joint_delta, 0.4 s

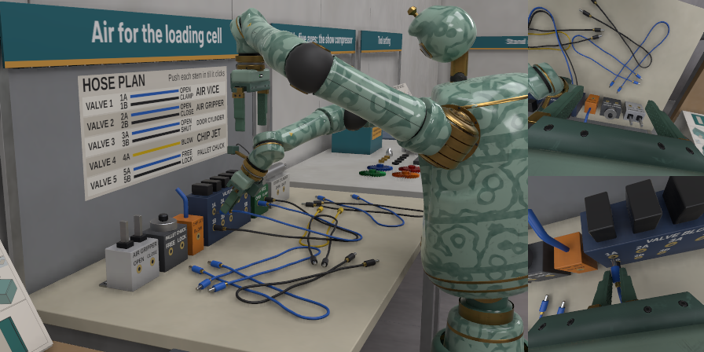R joints 101 -3 -108 60 -134 71 55, 672 40 105, 58 1 -82, 2 -100 -1, 14. L joints 133 37 -100 84 162 -129 95, 517 218 360, 0 0 -100, 0 100 0, 110. Torso joints 273. Base. Camera -88 1547 532, 39 -90 -20, -92 -40 0

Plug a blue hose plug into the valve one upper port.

R490487505455509485476491 L498499500497499500498500 B500500500
